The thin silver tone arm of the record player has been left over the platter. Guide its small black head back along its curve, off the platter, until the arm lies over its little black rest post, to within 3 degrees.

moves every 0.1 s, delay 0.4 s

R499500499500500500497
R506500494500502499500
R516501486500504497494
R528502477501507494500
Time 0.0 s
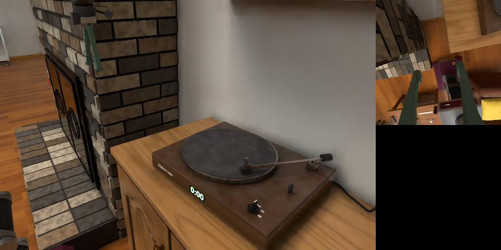C526 R423559481500600500555500417096e361462421

R536504471501509493495
R541505467501510492500
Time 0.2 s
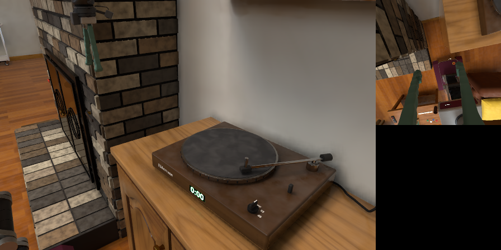C526 R423559481500600500555500416093e361462421

R543506466501511492495
R542506467501511492500
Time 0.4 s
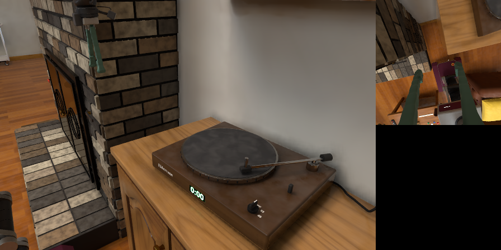C526 R428560477503600500552499414087e362462420

R542506467500510491494
R542506467500510491500
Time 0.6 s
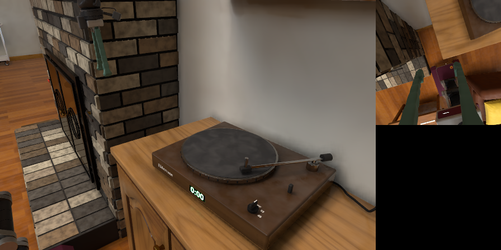C526 R436561470508600501545497411082e363462419

R543506467501511491495
R543507467501511491500
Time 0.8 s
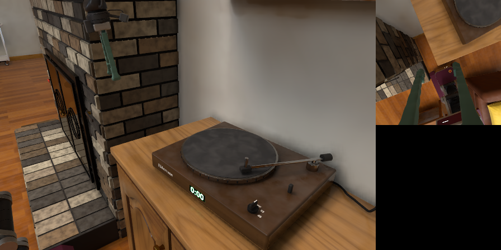C526 R446562463514599500537495407077e365462417

R542508468500510492495
R542508468501510491500
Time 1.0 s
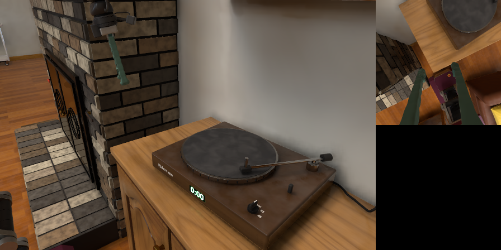C526 R455564456520598499530493405071e367463417

R543509467501511491495
R541509467501511491500
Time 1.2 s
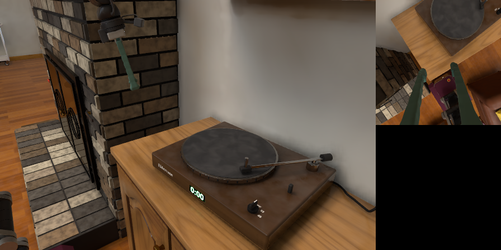C526 R465566448526597498521492403066e370464417

R542509468501510491494
R542510469500510491500
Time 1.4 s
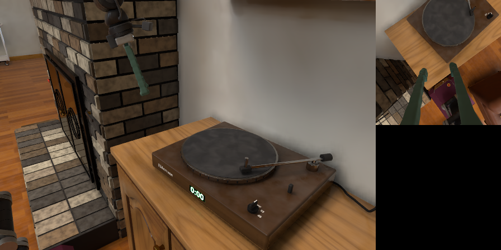C526 R474568441531595496513491401061e374466417

R542512468500511491495
R541513470501510492500
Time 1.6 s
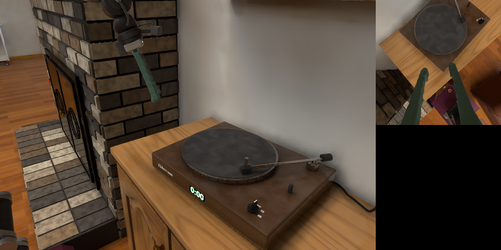C526 R484570434536593493504491400056e379468417

R541513470501510491495
R542515469501511491500
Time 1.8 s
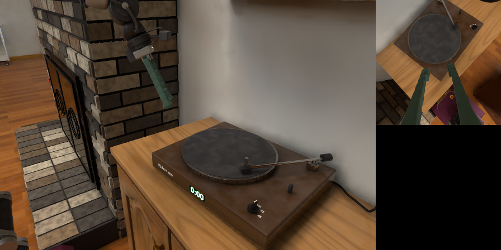C526 R493572427541591491496492400050e383471417

R541517471501511491500
R541519471501510491500
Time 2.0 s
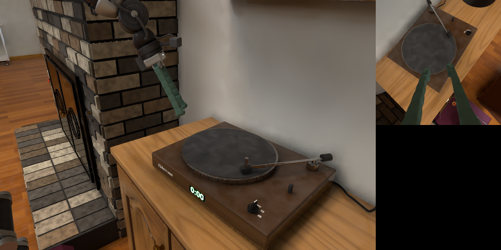C526 R502575420546588487487492401045e389476418

R540520471500510491500
R534519476500509492500
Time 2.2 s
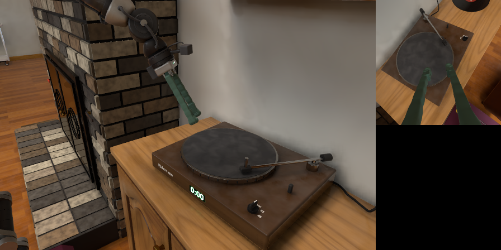C526 R511578413550585484479494402040e395481418

R525516484501507494500
R514509490501504496500
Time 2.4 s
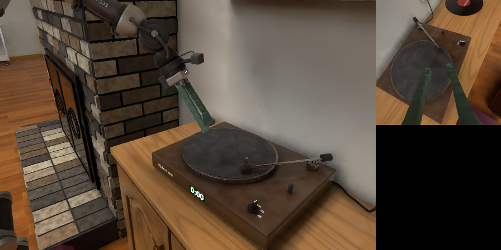C526 R521582407553582480471496404040e402487419

R504502495
hold
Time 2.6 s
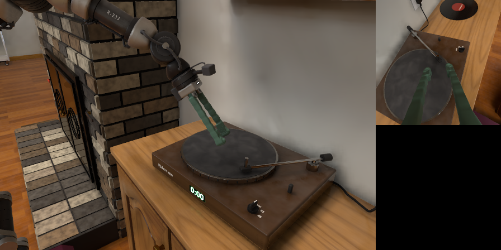C526 R529587400556579476464497407040e408495419

hold
hold
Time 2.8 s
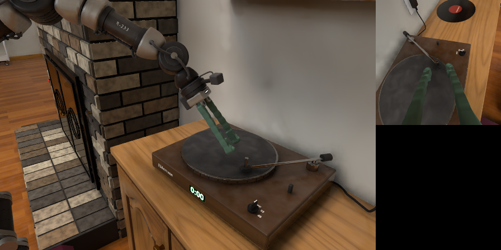C526 R534590397557578474459499409040e413501419

hold
hold
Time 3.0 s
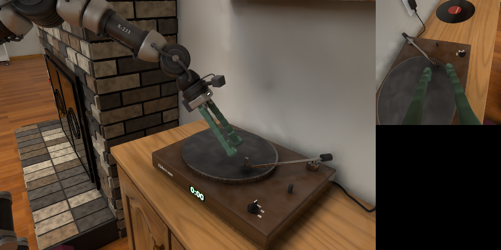C526 R535590397558577474459500409040e414503419

R497498498
hold
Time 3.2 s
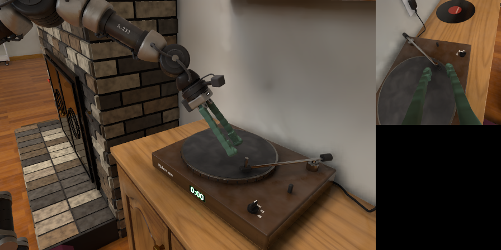C526 R535590397558577474459500409040e414503419

hold
hold
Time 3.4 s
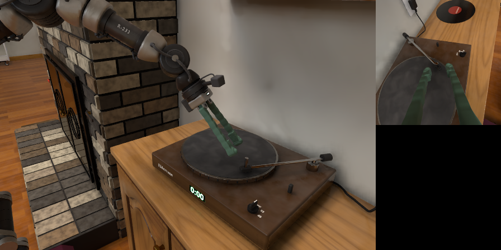C526 R535590397558577474459500409040e414503419

R505506497500500500497
R511513495500500499490
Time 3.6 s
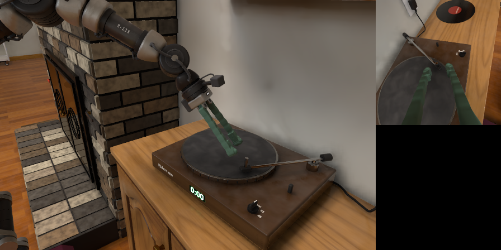C526 R535590397558577474459500409040e413502419

R514518494
R513516494500500500493
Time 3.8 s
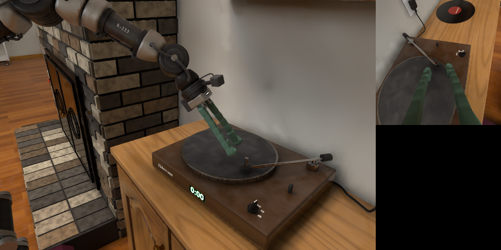C526 R535590397558577474459500409040e413502419

R508511495
R504507496
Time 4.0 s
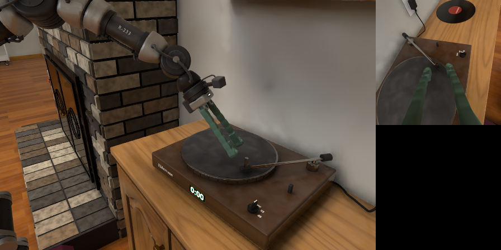C526 R536592396558577474459500409035e414504418

R501502497
hold
